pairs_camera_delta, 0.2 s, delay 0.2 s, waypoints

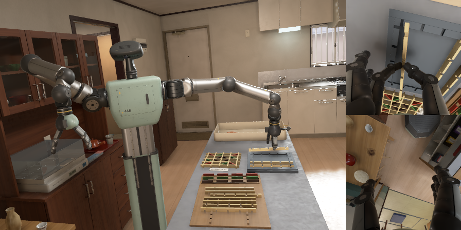R -434 140 1190, 11 97 20, 97 -15 20, 126, tips 0 -75 145, 23 74 147, 0 74 147, -23 74 147. L 625 198 1713, 10 95 30, -14 31 -94, 0, tips 0 9 144, 23 -78 145, 0 -8 147, -23 -78 145. Base. Camera 687, -11 -97 -20

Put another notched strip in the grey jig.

R: position x=-1 y=+1 z=+0 rotation rx=+0.0 ry=+0.0 rz=-0.1 | L: position x=+18 y=+8 z=+24 rotation rx=+0.8 ry=+6.0 rz=+0.8 thumb thumb_x=+0 thumb_y=-19 thumb_z=-11 index index_x=+0 index_y=+0 index_z=+0 middle middle_x=+0 middle_y=+31 middle_z=-19 ring ring_x=+0 ring_y=+0 ring_z=+0 | base forward=+0 left=+0 turn_left=-0.1
